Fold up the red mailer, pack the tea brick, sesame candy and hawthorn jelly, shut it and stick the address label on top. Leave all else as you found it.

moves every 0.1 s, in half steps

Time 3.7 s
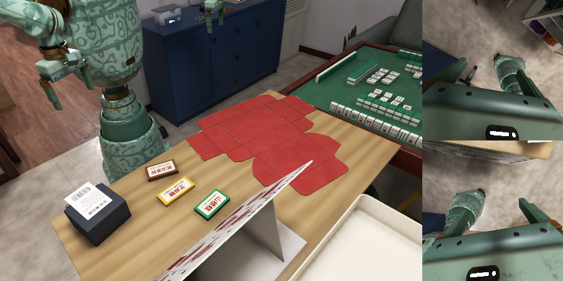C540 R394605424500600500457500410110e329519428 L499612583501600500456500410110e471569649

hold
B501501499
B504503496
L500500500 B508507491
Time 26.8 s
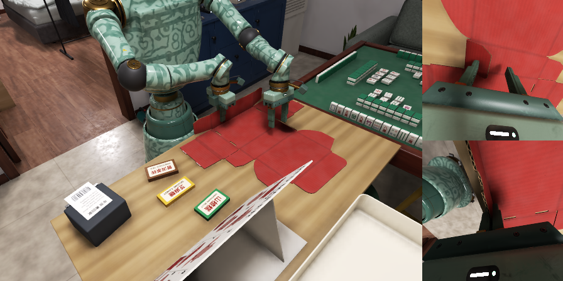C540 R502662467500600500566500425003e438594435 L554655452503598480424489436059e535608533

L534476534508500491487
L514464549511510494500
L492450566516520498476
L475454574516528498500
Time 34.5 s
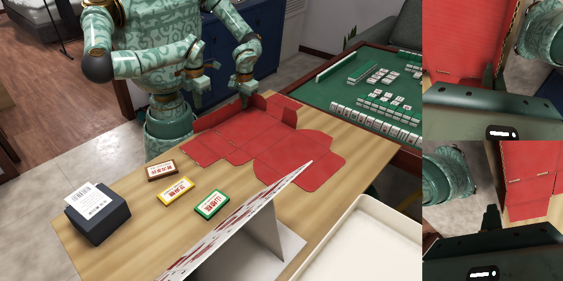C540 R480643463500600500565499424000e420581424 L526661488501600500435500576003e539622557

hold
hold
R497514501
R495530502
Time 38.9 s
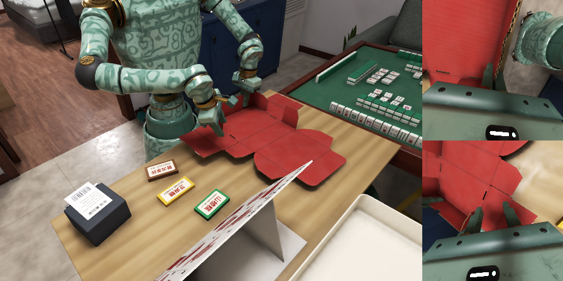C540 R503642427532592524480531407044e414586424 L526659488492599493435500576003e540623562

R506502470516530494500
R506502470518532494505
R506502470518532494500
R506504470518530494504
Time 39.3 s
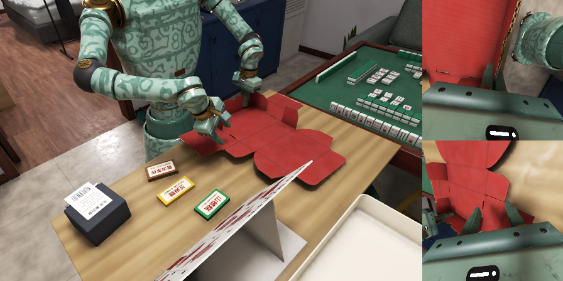C540 R504643420541587527461544419053e412588424 L526660488491599492435500576003e540624562

R506504470518530493500
R508502471517530492500
R506502476513526495500
R503500484510518498500
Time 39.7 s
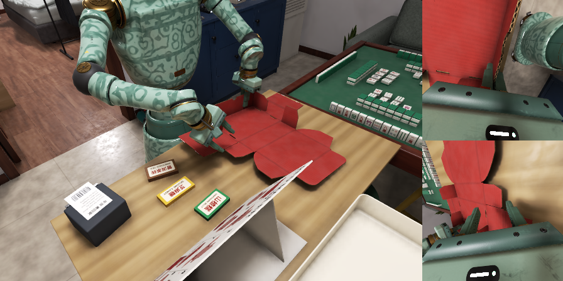C540 R506644414551581527447555436057e410590425 L526660488491599492435500576003e540624562

R501500492
R501500498500502500503
hold
hold
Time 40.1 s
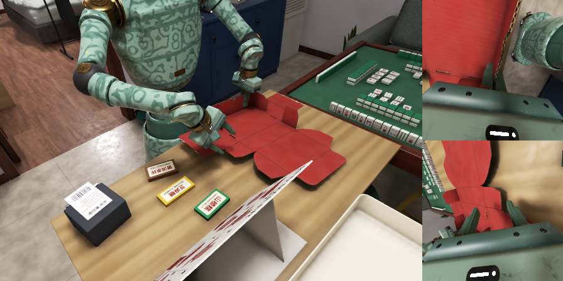C540 R506644413552581527444556439060e410590425 L526660488491599492435500576003e540624562

hold
hold
R504528506
R510556513
R513568516
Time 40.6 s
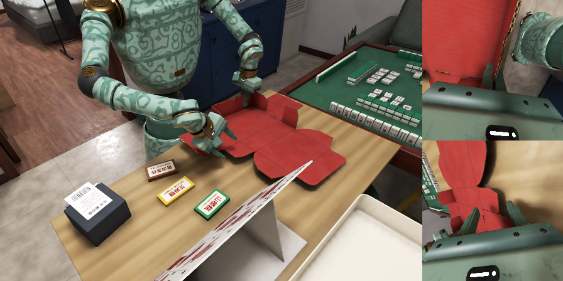C540 R507652414552581527445556439060e412593426 L526660488491599493435500576003e540624562

R516560518 L500498500
R530540528
R541518537 L500498500500500500500
R534502532500502500500 L498500499501500498500
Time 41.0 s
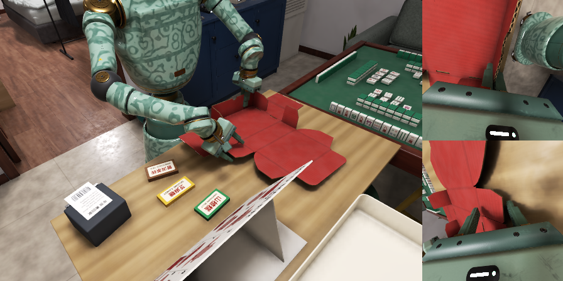C540 R515660421552581527445556439060e418599429 L527659488492599493435500576003e540623562

R520492519 L498504499504500495500
R514488513 L496506500508500492500
R513484514 L494506500508502491500
R517472516492500508500 L496504498506502492500
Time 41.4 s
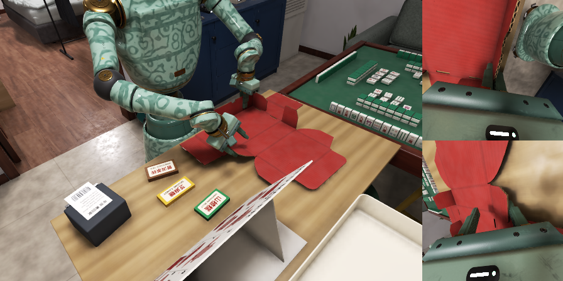C540 R518657424552582526443555439061e421598430 L526661488498600498434500575003e540622559

R521464517484504517500 L498502499504502495500
R532468527483506521500 L499502502503502497500
R540480534482506523500
R545496538479506524500
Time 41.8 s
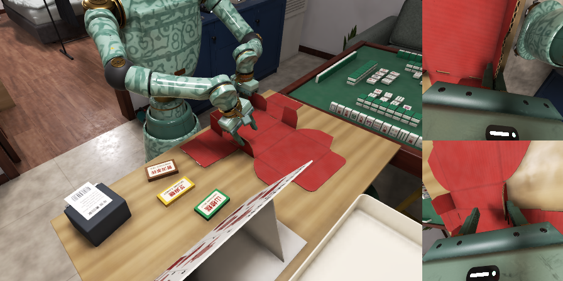C540 R525652430538592512433536435061e431590430 L526661488500600500434500575003e540622557

R545510538479504524500 L500498500
R541526537483504521500
R534536532486504518500
R524540521488504512500
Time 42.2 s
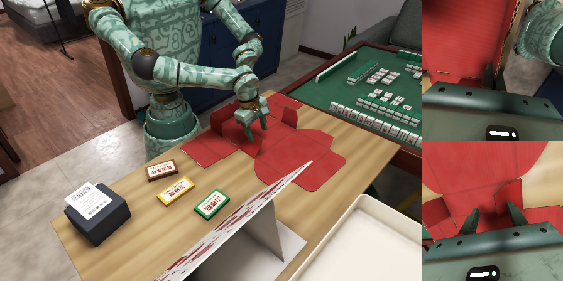C540 R534658437524597498427517433060e449588440 L526661488500600500434500576003e540622557

R513538514492502508500
R506530507
R503518503
R498494499
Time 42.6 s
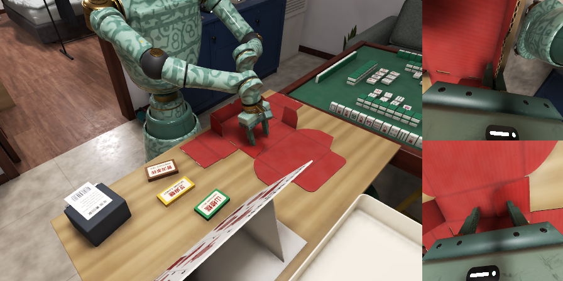C540 R535663438521598496426513434060e454591446 L526661488500600500435500576003e540622557

R492472494e491478481
R484460487497500501500
R475460481495502507500
R468470473494502508500
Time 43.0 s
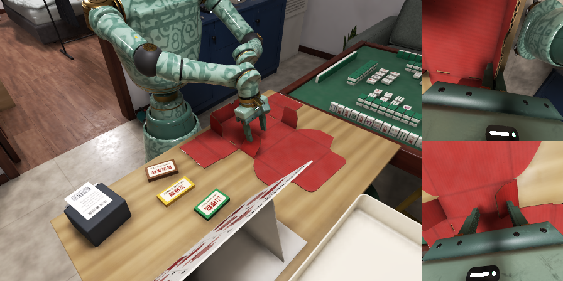C540 R531655435519598493426510434060e451585441 L526661488500600500435500576003e540622557

R465482466492502509476
R467496456492502509500
R474506448495502507481
R483508454496502505500
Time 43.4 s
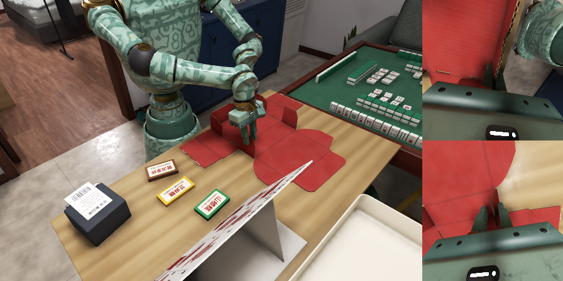C540 R525655424513598488424502435024e448584438 L526661488500600500435500576003e540622557

R488506467496500505500
R492502483
R497500497
hold
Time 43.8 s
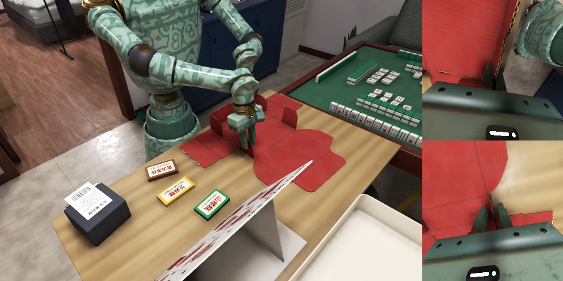C540 R524655421511598487425500434024e448584438 L526661488500600500435500576003e540622557

hold
hold
R499498502500502500476
hold
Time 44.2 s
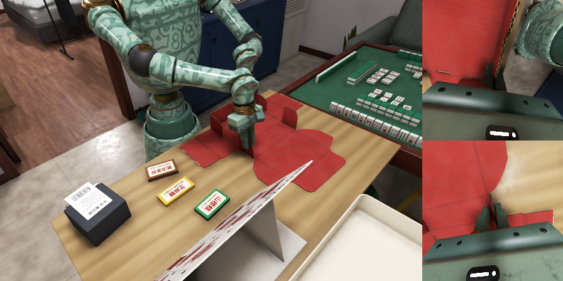C540 R524655421511598487424500435004e448584438 L526661488500600500435500576003e540622557

hold
hold
R498498499
R496494500500498500500
R493488506
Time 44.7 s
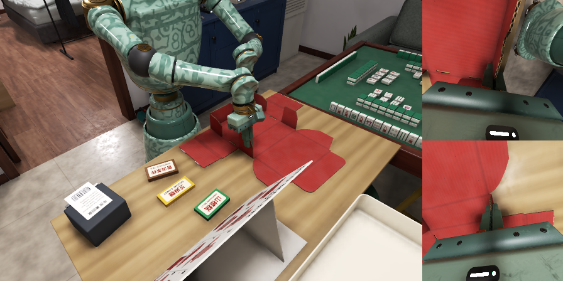C540 R523655421511598487424500435002e447584438 L526661487500600500435500576003e540622557

R488484512
R483484521
R479484528
R479486535503496499500
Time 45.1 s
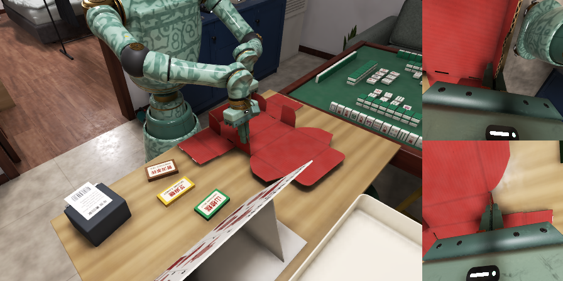C540 R520652423512598484424499435003e443582434 L525661488499600499436500577003e540622558

R478490536500496496500
R477494538498496495500
R477496540496496494500
R477500540496496494500e476492485
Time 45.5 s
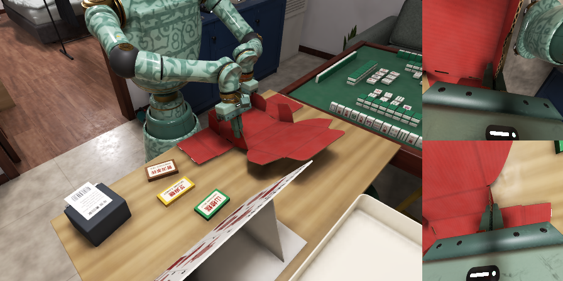C540 R515651429517596477423499436003e436580430 L525661488499600500437499577003e540622558

R477506538496494494500e479494489
R477510538496494494500
R480512537496494494500
R482520533499494497500
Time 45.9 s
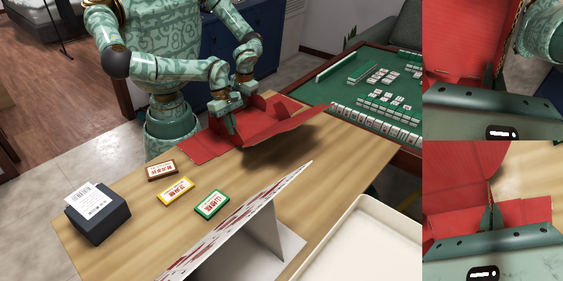C540 R511652434524592471423500436003e432580428 L525661488499600502437498577003e540621557

R483526530 L502498494
R485536526507496505500
R488544523508496508500
R490552518509496508500
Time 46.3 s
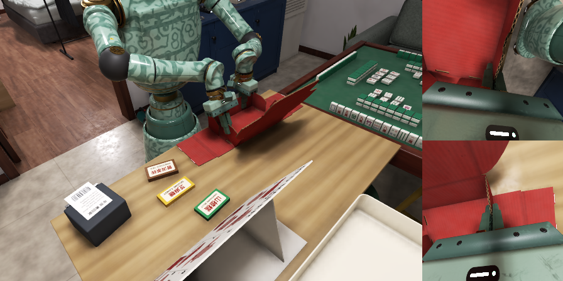C540 R508655438525592470423500436003e431582428 L525661488500600501436499577003e540622557

R493556512513496510500
R493550506514498513500
R496542500513500510500
R498534499
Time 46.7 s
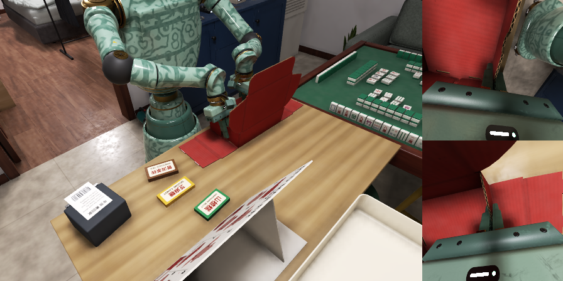C540 R507661441520595477425500434003e432585429 L526661488501600500435501576003e539622557

R500526496507502505500
hold
hold
hold
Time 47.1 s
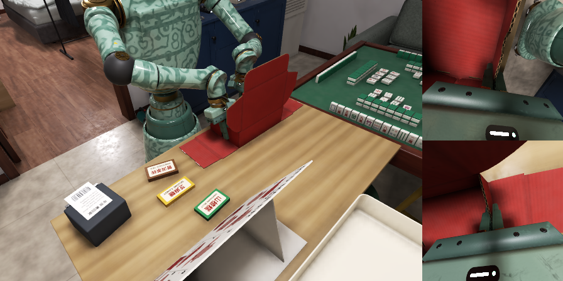C540 R507663441519596478425500434002e432586430 L526661488501600500435501576002e539622557

L502500501501500503525
hold
L500500500
hold
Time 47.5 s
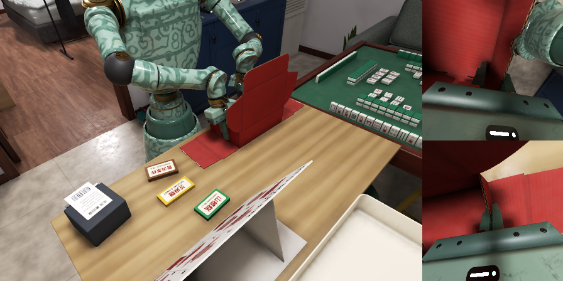C540 R507663440519596478425500434002e432586430 L526661488500600500434500576027e540622557

L501478498
L501436498
L513416499500500500506
L534422497
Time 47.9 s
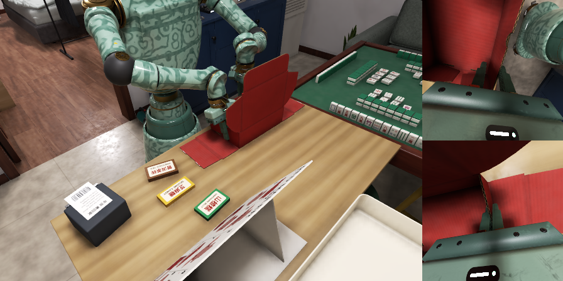C540 R507663440520596478425501434002e432586430 L527649488500600499435501576029e546614555

L558448496502500501518
L582478496
L580504497500500500503
L553522498
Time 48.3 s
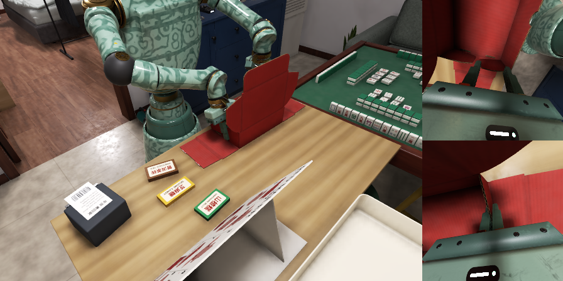C540 R507663440519596478425500434002e432586430 L542643487500600500435500576050e551608556

R497514497 L532530492
L525528478
L518524477
L509524489
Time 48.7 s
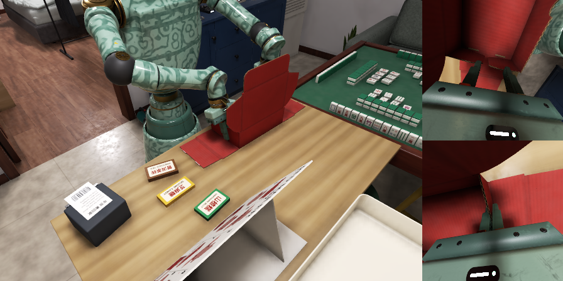C540 R507663440519596478425500434002e432586430 L548648484500600500435500576049e548611554

R497514497504500502522 L501524498
hold
hold
R502502501
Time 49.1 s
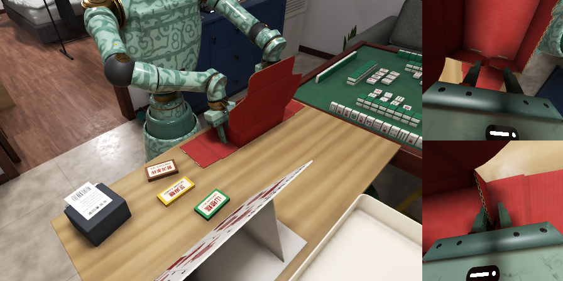C540 R507665440519596479425500434024e432587430 L549649483500600500435500576050e548611554

R498478506505502504500
R494440508509502508500
R491414511512500512500
R490406513514500513500
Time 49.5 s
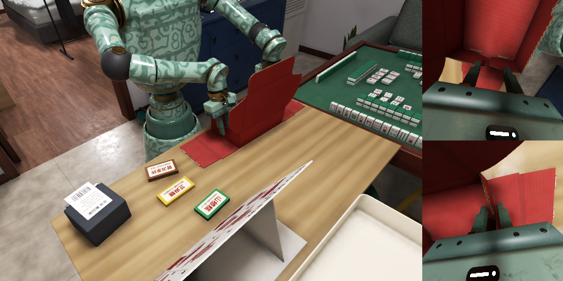C540 R505654442514598485425500434024e432580428 L549649483500600500435500576050e548611554

R475424498512500512500
R448456474511500511500
R431484453511500509493
R427500447509500508500
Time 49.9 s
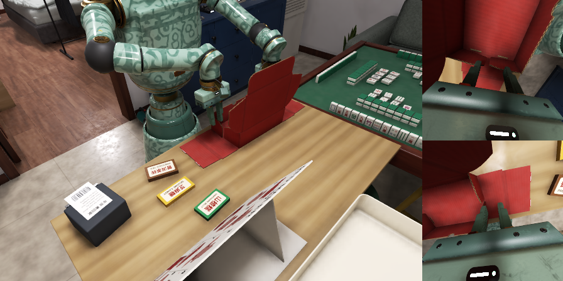C540 R495643437506600493424500435017e423573424 L549649483500600500435500576050e547611554

R428510445508500508492
R431518447506500507500
R433528448504500506492
R437538449505500504500
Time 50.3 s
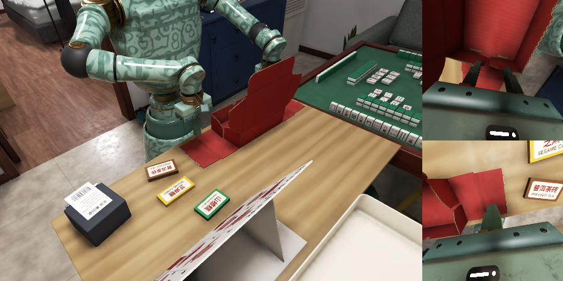C540 R479647425502600498424500435000e408575421 L549649483500600500435500576050e548611554

R447550456503500503500
R460566466
R475568476
R491556490
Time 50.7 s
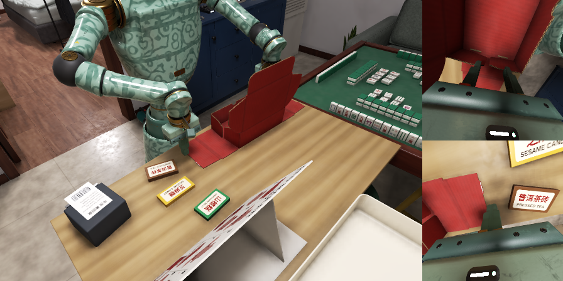C540 R470660417500600500424500434000e402582422 L549649483500600500435500576049e548611554

R499542497
R500530500
R502518501
hold
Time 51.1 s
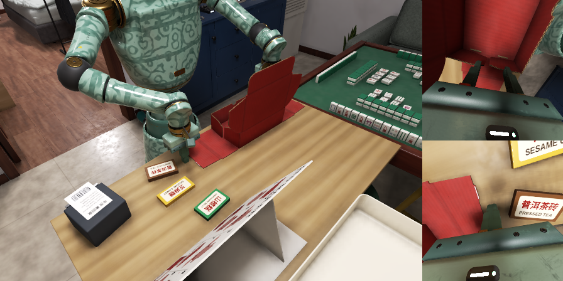C540 R470667417500600500424500435000e403585423 L549649483500600500435500576049e547611554

hold
R511504515500502500500e512496498
R518502529500504500500
R519500527503504499500
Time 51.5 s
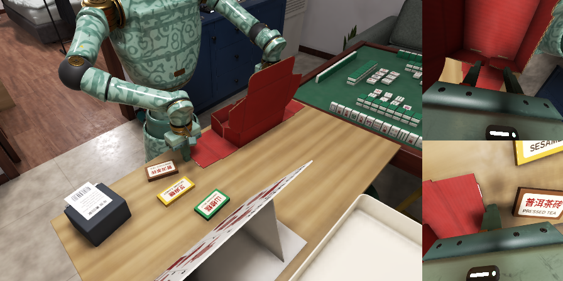C540 R471667419500600499423499436000e405584423 L549649483500600500435500576049e548611554

R512498514
R509490510504500495500
R511482511509500489500
R514474513517500479500
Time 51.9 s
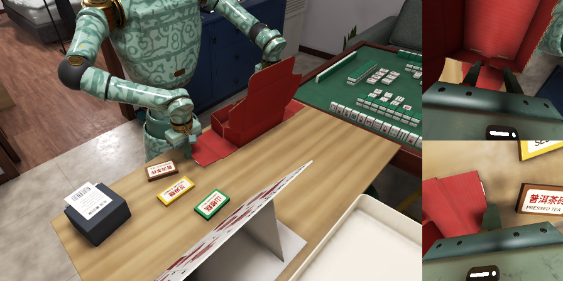C540 R472665421503600502423504436000e403584422 L549649483500600500435500576050e548611554

R514468513522500473500
R518464514525500472500
R521464517525500472500
R524464521524500469500
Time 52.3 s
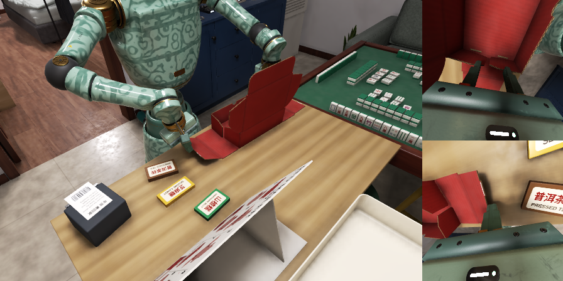C540 R474658423522596519426529439000e394584423 L549649483500600500435500576049e548611554

R527464522524500469500
R529460523525500472500
R532454527523500471510
R541448532519500475500
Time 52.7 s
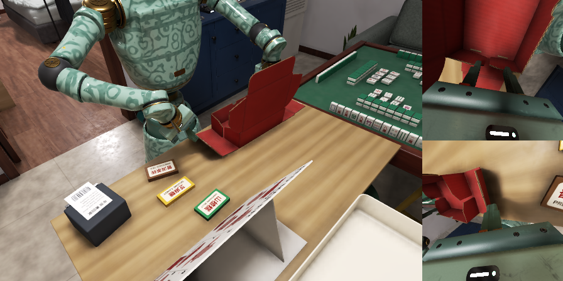C540 R480649427542584535435555447008e389585424 L549649483500600500435500576050e548611554

R548448540513500484527
R555458545503500499500
R558474548491500511524
R556492548486500518500
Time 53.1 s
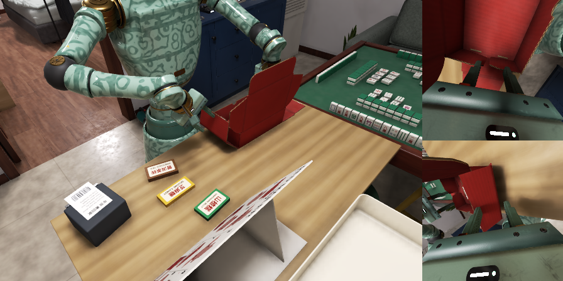C540 R491640437544582536437557448060e396583423 L549649483500600500435500576049e548611554

R553508544483500521510e588476496
R549522538482498523500
R542532533483498521500
R532540527482500523500
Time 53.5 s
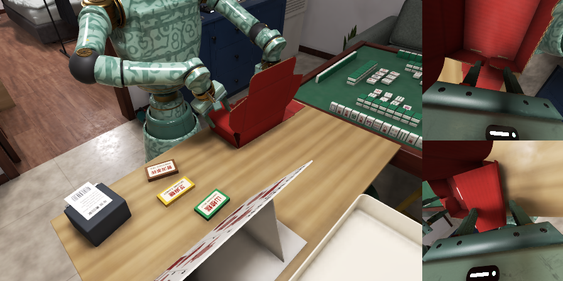C540 R502644446530592525429539441070e415580423 L549649483500600500435500576049e548611554

R522542520481500525496
R514544513481500525500
R507544505479500524480
R505546498473502517500
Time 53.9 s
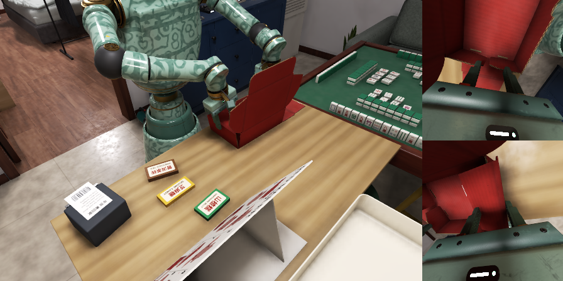C540 R505652448513599510424516437050e430579427 L549649483500600500435500576049e548611554

R507546494466502508494
R505538487464502498500
R505528483466502488490
R504514480468500482500
